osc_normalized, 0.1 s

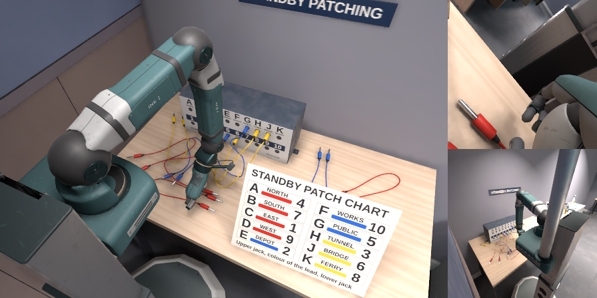R 292 -70 37, -2 17 -98, -100 5 3, 14, tips 17 27 106, 17 67 108, 6 44 74. Base. Camera -149 -433 963, 58 30 -76, 42 -91 -5

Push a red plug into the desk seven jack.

[0.003, -0.048, -0.038, 0.001, 0.000, -0.041, 0.70, 0.000, 0.000, 0.000, 0.000, 0.000, 0.000, 0.000, 0.000, 0.000, 0.000, 0.000, 0.000]
